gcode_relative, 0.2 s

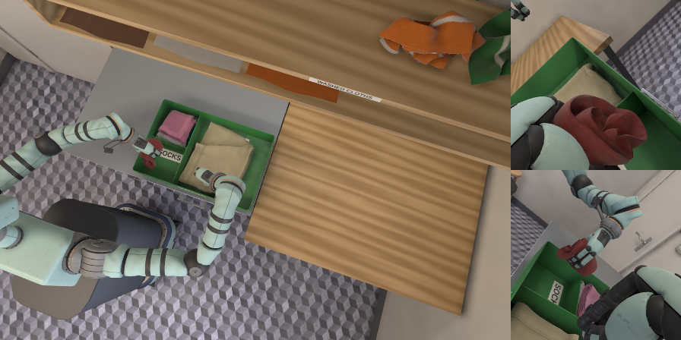R 438 -445 1043, 5 17 -98, 30 94 17, 0, tips 10 36 103, 18 41 105, 3 42 106. L 466 -184 932, -9 7 -99, -1 100 7, 18, tips 13 -22 105, 18 -52 105, 3 -55 105. Base. Camera 322 -680 2073, 19 7 -98, 34 -94 0

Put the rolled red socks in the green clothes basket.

T2 G91 G1 X-1.2 Y-9.6 Z-8.5 A0.0 B0.0 C0.0 S15.6
